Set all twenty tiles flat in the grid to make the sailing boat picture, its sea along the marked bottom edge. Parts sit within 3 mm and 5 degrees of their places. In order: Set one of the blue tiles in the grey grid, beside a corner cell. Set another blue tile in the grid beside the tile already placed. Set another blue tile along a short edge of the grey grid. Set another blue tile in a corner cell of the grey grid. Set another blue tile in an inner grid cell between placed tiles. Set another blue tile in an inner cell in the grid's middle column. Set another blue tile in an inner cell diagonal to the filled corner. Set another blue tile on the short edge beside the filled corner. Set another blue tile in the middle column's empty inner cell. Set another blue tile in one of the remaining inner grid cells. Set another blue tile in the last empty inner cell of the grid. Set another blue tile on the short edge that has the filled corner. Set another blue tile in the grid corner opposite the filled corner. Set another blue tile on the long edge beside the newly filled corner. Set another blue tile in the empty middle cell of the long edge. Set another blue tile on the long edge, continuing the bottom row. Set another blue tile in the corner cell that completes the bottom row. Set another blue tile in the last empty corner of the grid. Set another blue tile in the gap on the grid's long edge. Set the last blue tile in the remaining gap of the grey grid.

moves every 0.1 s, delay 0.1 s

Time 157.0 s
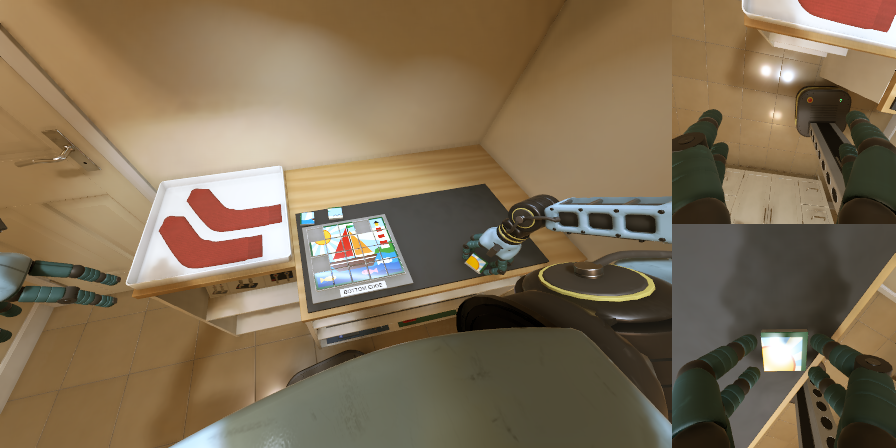C554 R604649325500600500566500425047t519469631i519531631m481532631r481468631e618539275 L394587275500600500593500537112t519566631i519434631m481434631r481566631e375548202

Rt500505500i500494500m500495500r500505500
R500501499t500505500i500498500m500494500r500506500
Rt500501500i500497499m500498499r500502499
Rt500504499i500492498m500493498r500507498
Rt500505499i500489498m500491498r500509498
Rr500508498
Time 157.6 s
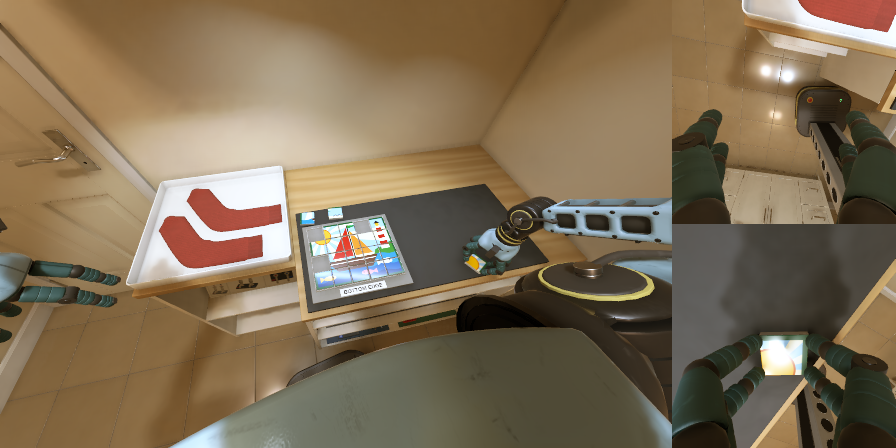C554 R604650326500600500566500425036t519474631i519526631m481526631r481475630e618539275 L394587275500600500593500537112t519566631i519434631m481434631r481566631e375548203

Rt500506499i500490498m500491498r500508498
Rt500506499i500491498m500491499r500508499
R500501499t500506499i500490497m500491498r500509498
R500495499t500506499i500489497m500489498r500511498
R499487500500498500500m500489497r500511497
R491477501500494500500
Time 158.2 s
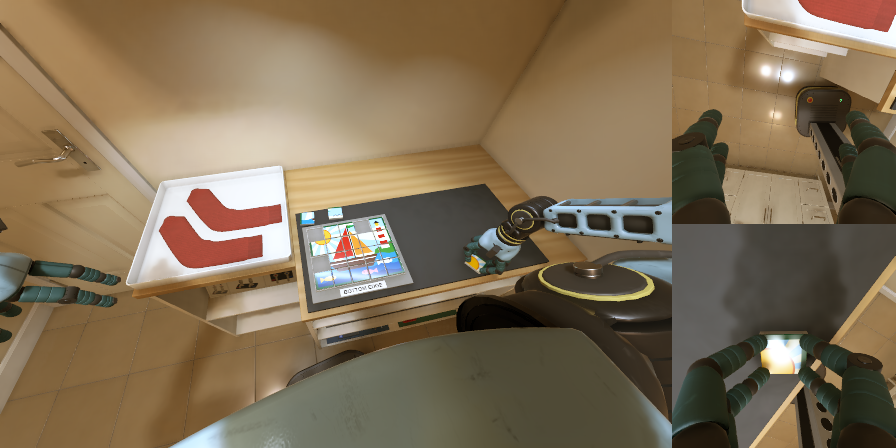C554 R604648325500600500566500425029t519477630i519522630m481522631r481477631e618538274 L394587275500600500593500537112t519566631i519434631m481434631r481566631e375548202

R480471503500487500500
R461473506500477500500
R445479509500466500500
R433488512500458500500
R426494513500454501500
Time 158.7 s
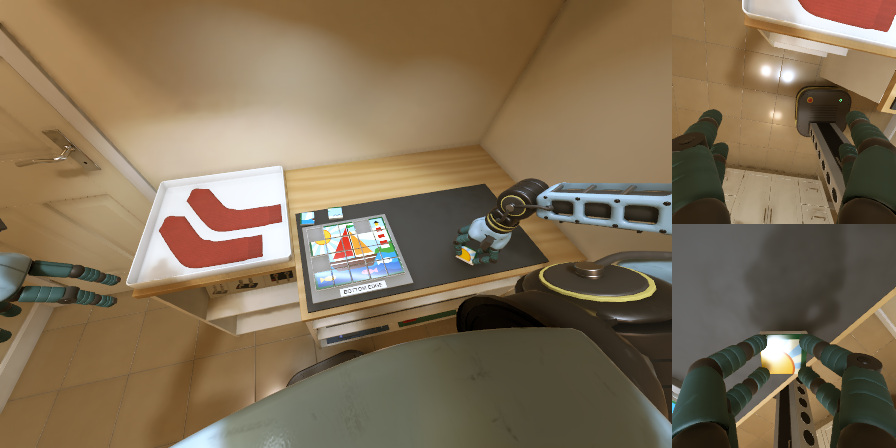C554 R587639329501600500589499454029t519477630i519522630m481522630r481477631e618538276 L394587275500600500593500537112t519566631i519434631m481434631r481566631e375548203

R423498514500453501500
R422499513500452501500
R422499513501452501500
R422499513501452501500
R422499514500452501500e466548547
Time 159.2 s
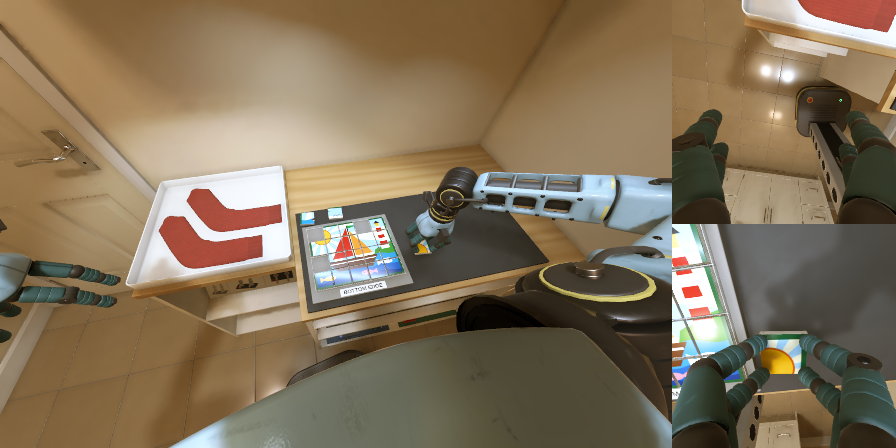C554 R554638334500600500597500523029t519477631i519522630m481522630r481477631e612555293 L394587275500600500593500537112t519566631i519434631m481434631r481566631e375548202

R422499514500452500500e458543548
R422499514500452500500
R422499513501452501500
R423499513501452501500
R423499513501452501500
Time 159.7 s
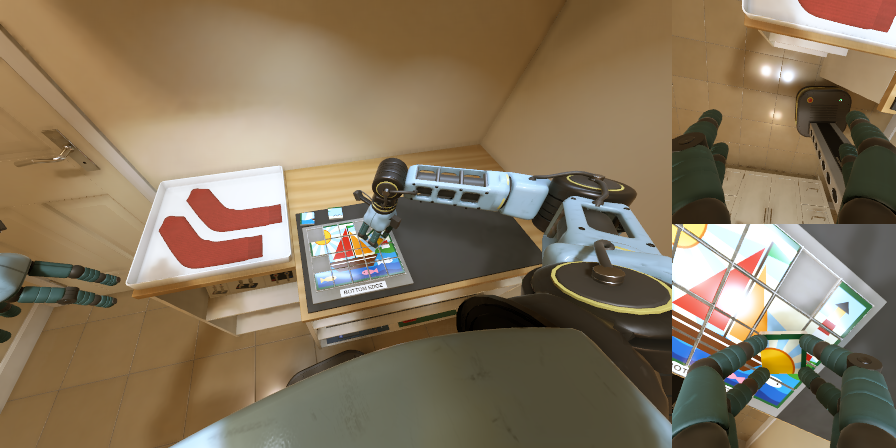C554 R521638340500600499558500581029t519477631i519522630m481522630r481477631e591572312 L394587275500600500593500537112t519566631i519434631m481434631r481566631e375548202

R423500513501452501500
R424501512500453501500
R431503511500457501500
R441505510500463501500
R457508507501472501500
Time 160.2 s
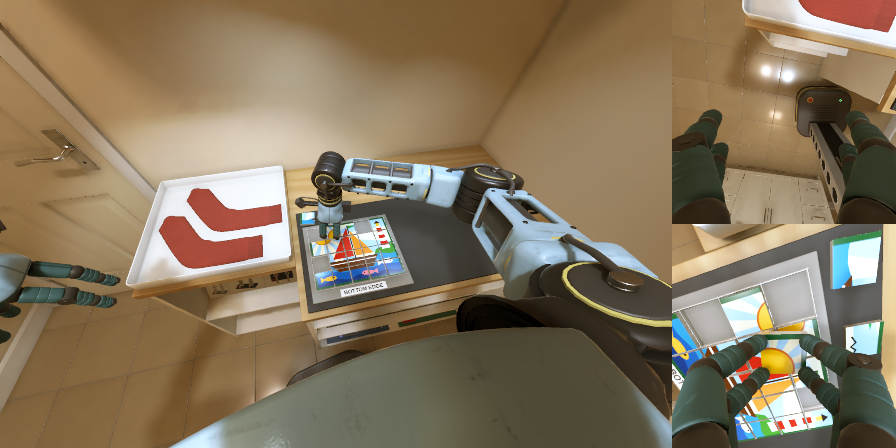C554 R490639346501600499496501600029t519477631i519522630m481522630r481477631e563576322 L394587275500600500593500537112t519566631i519434631m481434631r481566631e376548202

R472510505501482501500
R486508502501490501500
hold
hold
hold
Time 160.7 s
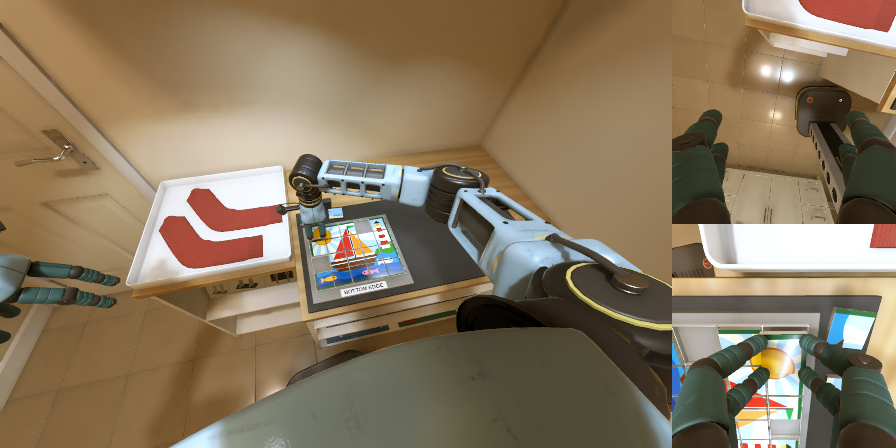C554 R483642347500600500479500598029t519477631i519522630m481522630r481477631e554577323 L394587274500600500593500537112t519566631i519434631m481434631r481566631e376548202

hold
hold
hold
R503500500
hold
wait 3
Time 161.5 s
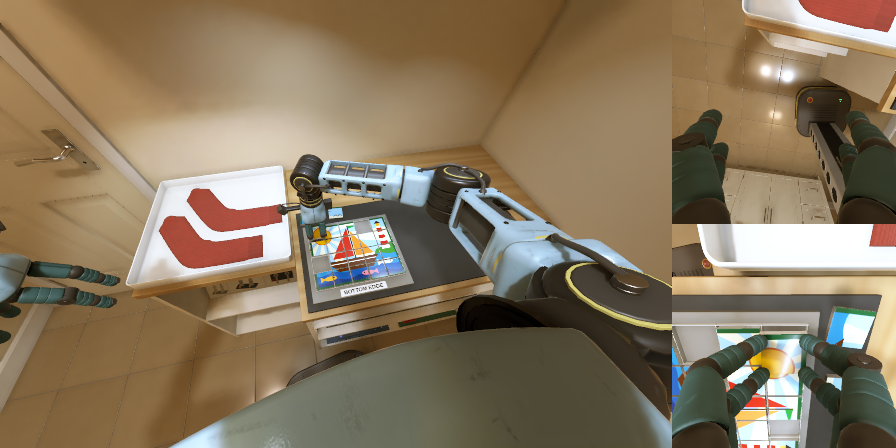C554 R483642347500600500479500598029t519477631i519522630m481522630r481477631e555577323 L394587274500600500593500537112t519566631i519434631m481434631r481566631e376548202

R501504500500501500500
R500508501
R500510500501501501500
R501509500
R501507499
R501505499
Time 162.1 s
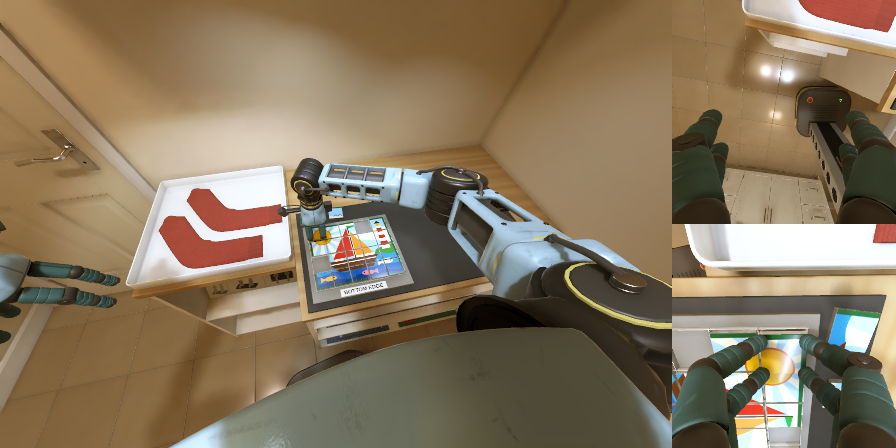C554 R483646348500600500480500598029t519477631i519522630m481522630r481477631e555578322 L394587274500600500593500537112t519566631i519434631m481434631r481566631e376548202

hold
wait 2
R501499500t500505498i500491497m500492497r500509497
R501497500500501500500t500497500i500500499m500501500r500500499
R502491500t500489501i500511501m500511501r500489501
R503484501500504500500t500486501i500515501m500515501r500486501
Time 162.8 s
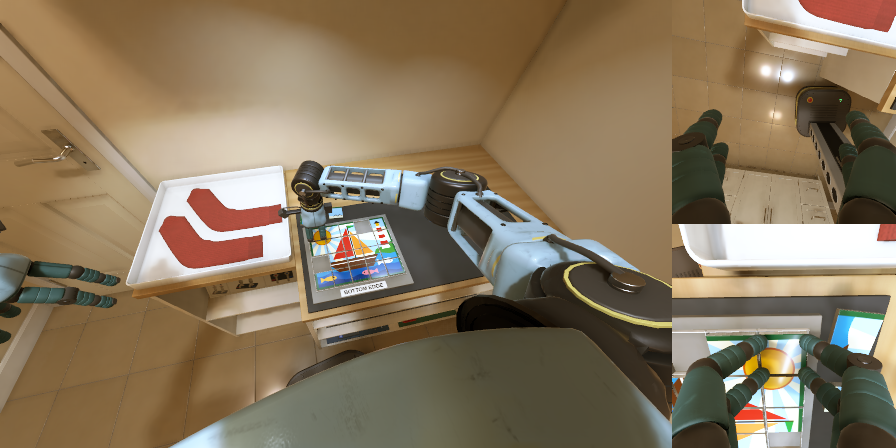C554 R483646348500600500480500598030t519476630i519522630m481522630r481477630e554578322 L394587275500600500593500537112t519566631i519434631m481434631r481566631e376548202

R506481506500514500500i500514501r500487501
R510482513500527500500i500508500
R514487520500541500500
R518492526500551500500
R520497529500558500500
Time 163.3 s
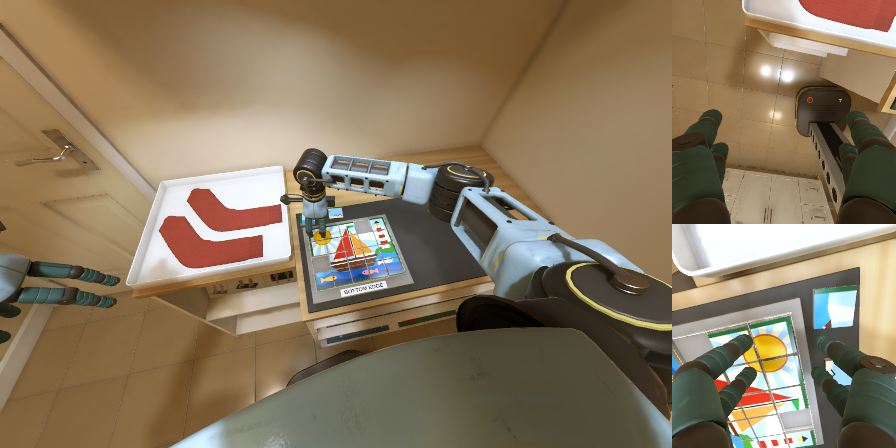C554 R487639354500600500523500597058t519463631i519537631m481537631r481463631e557576323 L394587275500600500593500537112t519566631i519434631m481434631r481566631e376548202

R521499531500561500500
R522500531500562500500
R521502530501561500500
R520507527501555500500
R517513523501547500500
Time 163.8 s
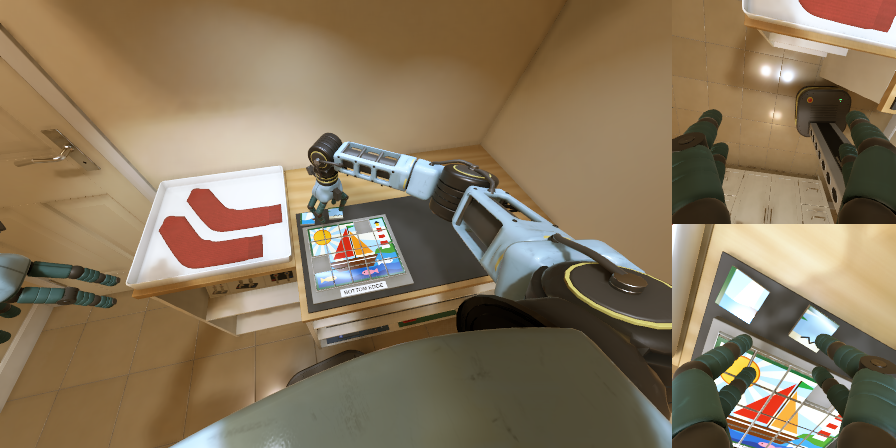C554 R494640366500600500586500551058t519463631i519537631m481537631r481463631e557577323 L394587274500600500593500537112t519566631i519434631m481434631r481566631e376548202

R512517516501534500500
R507517510501522500500
R504512504
hold
hold
